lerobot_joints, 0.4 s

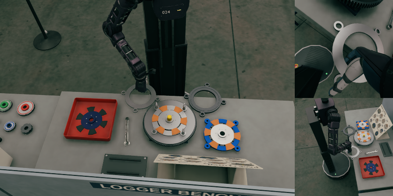R joints -25 29 -25 101 15 -63 50, 163 -172 843, -54 23 -81, 77 -26 -58, 46, tips 13 -21 99, 17 38 100, 4 39 98, -10 40 98, -17 32 46. Torso joints 925. Base. Camera 1195 -214 2170, -58 2 -81, 14 99 -7
{"j1.pos": -24.8, "j2.pos": 29.4, "j3.pos": -24.8, "j4.pos": 100.9, "j5.pos": 14.7, "j6.pos": -63.4, "j7.pos": 49.6, "grip.pos": 58, "thumb_x.pos": 13.2, "thumb_y.pos": -20.5, "thumb_z.pos": 99.0, "index_x.pos": 16.8, "index_y.pos": 38.3, "index_z.pos": 99.6, "middle_x.pos": 4.2, "middle_y.pos": 38.7, "middle_z.pos": 97.8, "ring_x.pos": -9.7, "ring_y.pos": 39.8, "ring_z.pos": 97.5, "little_x.pos": -17.1, "little_y.pos": 31.8, "little_z.pos": 46.0, "t1.pos": 925.3, "forward.pos": 0.0, "left.pos": 0.0, "turn_left.pos": 0.0}

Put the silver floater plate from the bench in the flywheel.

{"j1.pos": -24.0, "j2.pos": 30.4, "j3.pos": -24.5, "j4.pos": 102.3, "j5.pos": 18.1, "j6.pos": -66.7, "j7.pos": 48.9, "grip.pos": 51, "thumb_x.pos": 13.2, "thumb_y.pos": -20.6, "thumb_z.pos": 99.1, "index_x.pos": 15.9, "index_y.pos": 30.2, "index_z.pos": 96.1, "middle_x.pos": 4.7, "middle_y.pos": 34.0, "middle_z.pos": 95.5, "ring_x.pos": -9.7, "ring_y.pos": 39.6, "ring_z.pos": 97.6, "little_x.pos": -17.0, "little_y.pos": 31.9, "little_z.pos": 45.9, "t1.pos": 925.5, "forward.pos": -0.1, "left.pos": 0.0, "turn_left.pos": 0.0}
